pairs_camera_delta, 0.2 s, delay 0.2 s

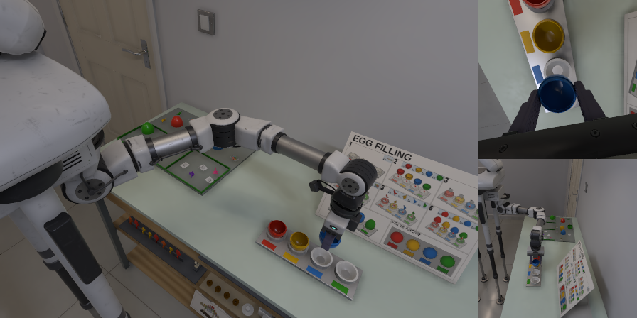R 243 209 754, -5 76 65, 56 -52 65, 50. Base. Camera 761, 5 -76 -65

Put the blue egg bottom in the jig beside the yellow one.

position x=+1 y=+20 z=+17 rotation rx=+0.0 ry=+0.0 rz=-0.1 grip=-1 | base forward=+0 left=+0 turn_left=+0.0
